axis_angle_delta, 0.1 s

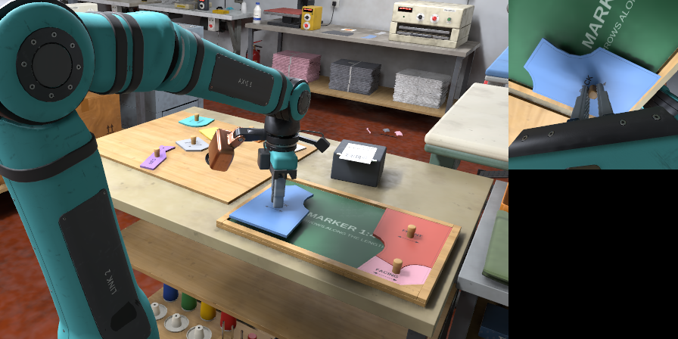R 447 -99 846, -1 0 -100, -87 -49 1, 15. Camera -429 -352 1322, 86 30 -41, 35 -94 5

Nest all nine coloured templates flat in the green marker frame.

position: 0.1 0.0 -0.2; rotation: 0.06 0.12 0.99 0.5; gripper: 0.0
